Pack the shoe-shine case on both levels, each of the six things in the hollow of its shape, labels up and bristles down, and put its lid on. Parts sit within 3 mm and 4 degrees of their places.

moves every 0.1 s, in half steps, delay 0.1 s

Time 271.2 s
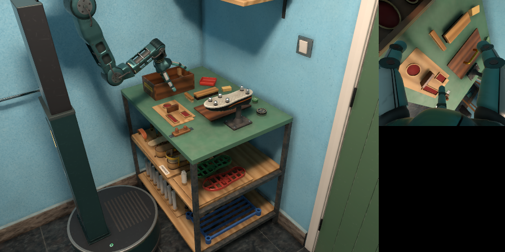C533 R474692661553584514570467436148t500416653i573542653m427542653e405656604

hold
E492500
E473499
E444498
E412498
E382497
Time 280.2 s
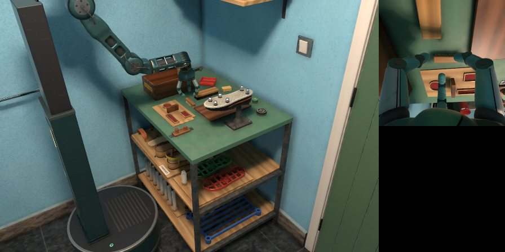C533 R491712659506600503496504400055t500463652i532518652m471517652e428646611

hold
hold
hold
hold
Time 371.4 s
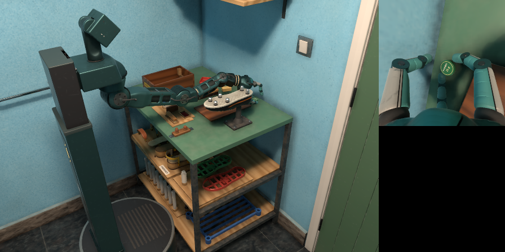C533 R586721654563577509424564487046t500470652i528516652m473516653e481690609

Rt500503500i497498500m503498500
Rt500503499i497498499m504498499
Rt500504499i494497498m507496498
Rt500506497i490494496m511494495
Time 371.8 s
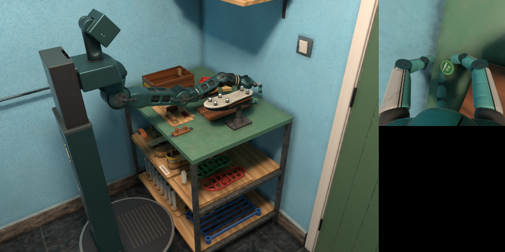C533 R586721654563577509424564487039t500473652i525515652m476514653e481690609

Rt500506498
hold
Rt500501500
hold
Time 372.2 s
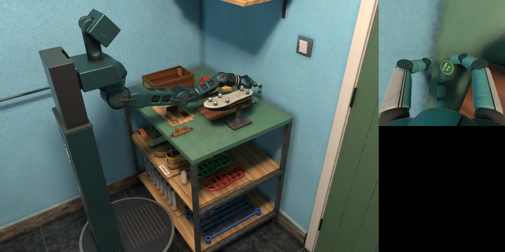C533 R586721654563577509424564487034t500479650i525514652m477513651e481690609

R500500500
hold
R500496500
R499490502
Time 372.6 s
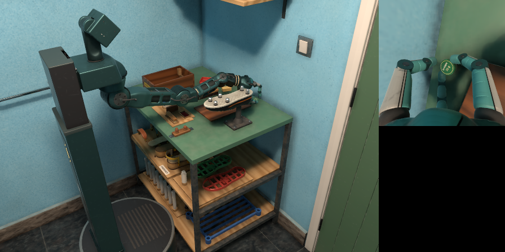C533 R586721654563577509424564487034t500479650i525514652m477513651e481690609

R497478505
R490466512
R478456526499500502500
R465450539496500502500
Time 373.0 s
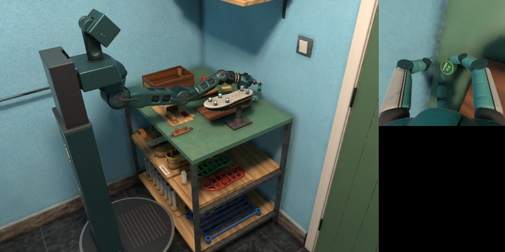C533 R585717656563577509424564487034t500479650i525514652m477513651e481690610

R450444556495502504500
R436442566495504504500
R422448573492504505500
R412454574492506505500
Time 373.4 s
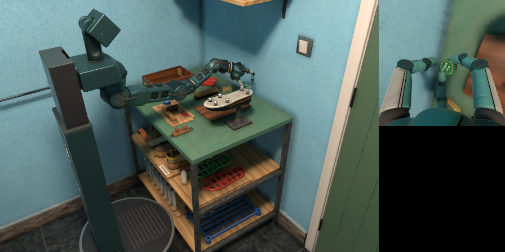C533 R574706667562579506423562486034t500479650i525514652m477513651e477685618

R406460573495506504500
R401464569495506504500
R397470564497508505500
R393474559497508505500
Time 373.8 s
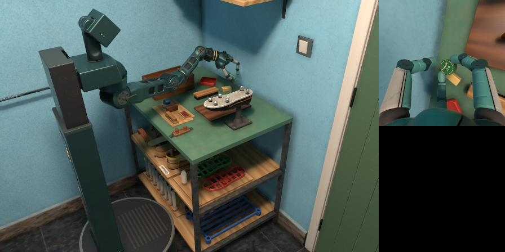C533 R554697682560580500420559487034t500479650i525514652m477513651e467679629

R388478556498508503500
R387482551497508501500
R385486545498510499500
R381490540500510500500
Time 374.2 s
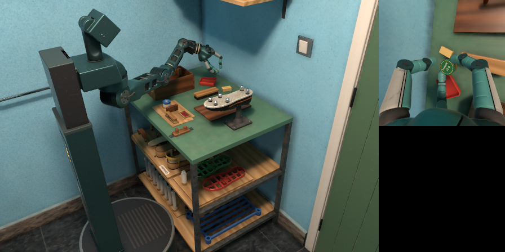C533 R530692694558581496419558491034t500479650i525514652m477513651e454676639

R379494536501510498500
R378498531502510497500
R381502526503512495500
R386506522503510495500
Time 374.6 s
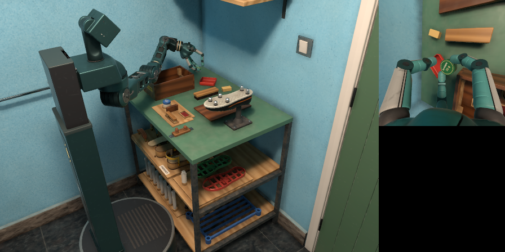C533 R504691701559580492419559497034t500479650i525514652m477513651e438675645

R402506515503508495500
R421506511503508495500
R445504508502506497500
R465502503501502498500
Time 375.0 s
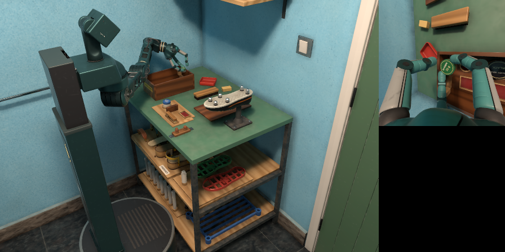C533 R483692705562578491422563505034t500479650i525514652m477513651e425674647

R484502499
hold
R500500500500502500500
hold
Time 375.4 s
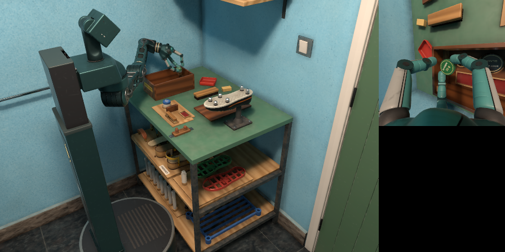C533 R478692705563577491423564506034t500479650i525514652m477513651e422675648

hold
hold
hold
hold
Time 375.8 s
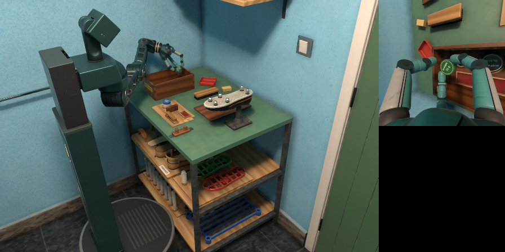C533 R478692705563577490423564506034t500479650i525514652m477513651e422673648

hold
R500512500
R500528500
R500552500500498500500
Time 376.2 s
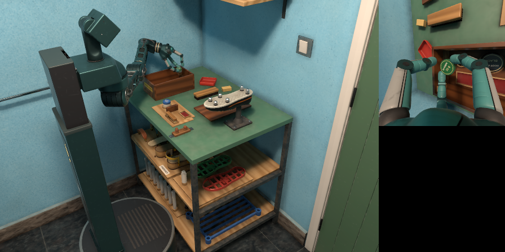C533 R478693705563577490423564507034t500479650i525514652m477513651e422674648

R502568501
R502574501
R503572499
R501562498502500501500
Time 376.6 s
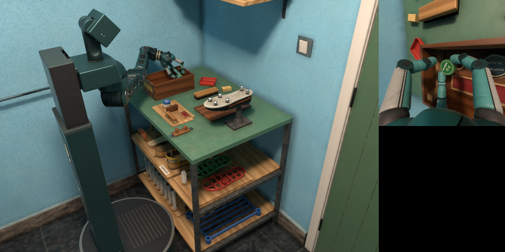C533 R478706706563577491423564506034t500479650i525514652m477513651e422681647

R499548497
R499534497
R500524500
R500516500
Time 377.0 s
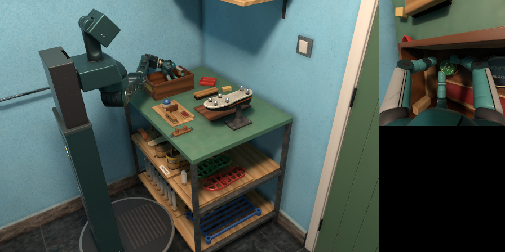C533 R478717705563577491423563506034t500479650i525514652m477513651e422685646

R500508500
R500504500
hold
hold
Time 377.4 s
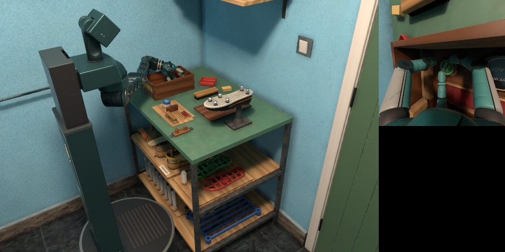C533 R479720705563577491423563506034t500479650i525514652m477513651e423684646

hold
hold
Rt500492502i503502499m498501499
Ri502501499
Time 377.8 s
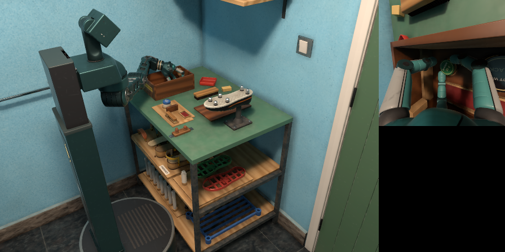C533 R478720705563577491423563506034t500479650i525514652m477513651e423684646

Rt500492502i502501499m498501499
Rt500493501i503502500m497502500
Rt500493501i505503501m496502500
Rt500493501m495503501
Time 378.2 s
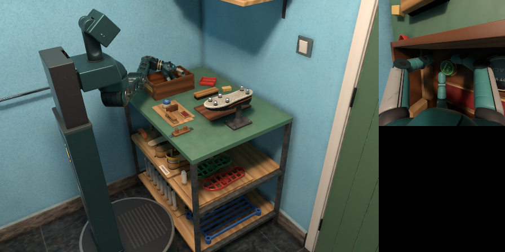C533 R479720705563577491423563506043t500470652i527516651m475514650e423684646

Rm494503501
Rm494503501
Rt500499500
Rm496502501
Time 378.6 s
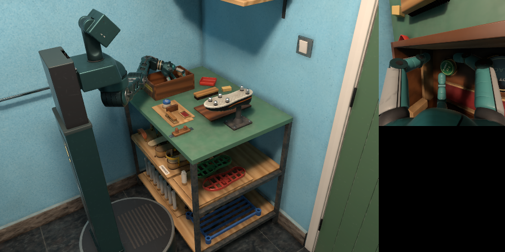C533 R478719705563577491423563506054t500464653i531518652m471517651e422684646

Rm499501501
Rm500500501
hold
hold
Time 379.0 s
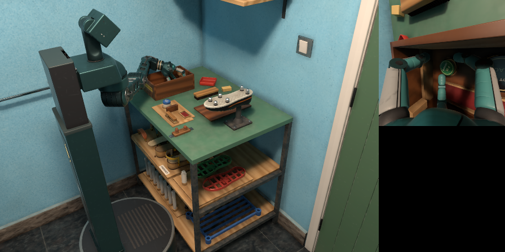C533 R478720705563577491423563506057t500463653i531518652m467519652e422684646

R494494501t500499500i501501501m499500500
R490486501
R482468503
R476454504
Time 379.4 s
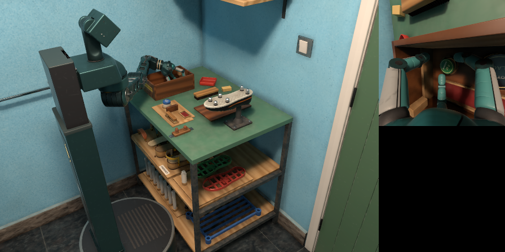C533 R477718705563577491423563506058t500463653i532519653m467519652e422684646

R477438506506502502500
R484428511514504504500
R498428518526508507500
R514436526537512512500
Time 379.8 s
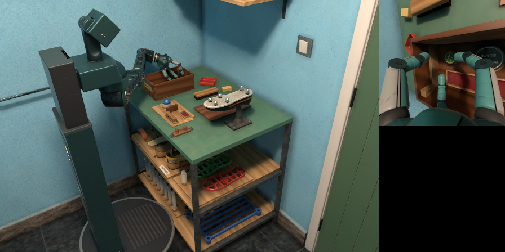C533 R473706707561579494422562510059t500462653i533519653m467519652e420681647

R527446532550516515500
R534454536559520516500
R537458535562522518500
R538456534564522520500
